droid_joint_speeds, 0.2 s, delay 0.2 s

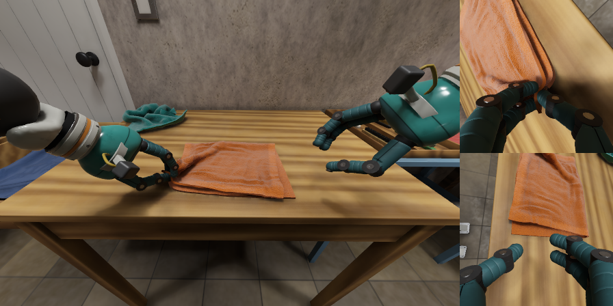R joints 30 64 -27 119 80 -60 38, 425 -182 902, 29 57 -77, 94 0 35, 32, tips 0 -25 145, 12 24 147, -12 24 147. L joints 32 52 -39 118 48 -59 12, 449 137 835, 44 -43 -79, -55 56 -62, 0, tips 0 9 146, 12 -6 147, -12 -3 148. Torso joints 485. Base. Head 0 34. Camera 197 0 1060, 83 0 -57, 0 -100 0

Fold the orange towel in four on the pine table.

[0.00, 0.00, 0.00, 0.00, 0.00, 0.00, 0.00, 0.74, 0.000, 0.000, 0.000, 0.000, 0.000, 0.000, 0.000, 0.000, 0.000, 0.01, 0.01, 0.02, 0.11, -0.01, -0.08, 0.08, 1.00, 0.000, 0.000, 0.000, 0.000, 0.000, 0.000, 0.000, -0.005, 0.002, 0.000, 0.000, 0.000, 0.00, 0.00, 0.00]
